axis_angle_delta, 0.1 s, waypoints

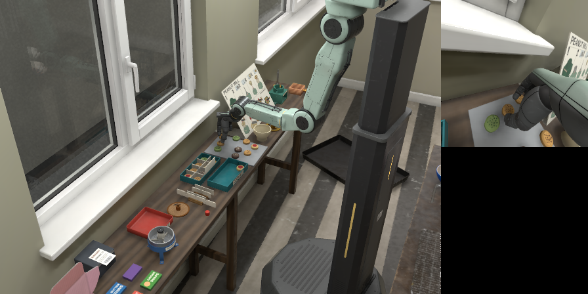R 638 -53 54, 13 16 -98, 78 -62 0, 25, tips 20 26 149, 20 87 150, 8 52 89, -14 49 79. Camera -584 1530 1321, 51 -66 -55, -79 -61 -1

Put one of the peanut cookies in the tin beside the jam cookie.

position: 0.1 0.1 -0.2; rotation: -0.52 -0.82 -0.24 0.4; gripper: 2.0; thumb: 0.0 0.1 0.0; index: 0.0 -0.1 0.0; middle: 0.0 0.0 0.1; ring: 0.0 -0.1 0.0
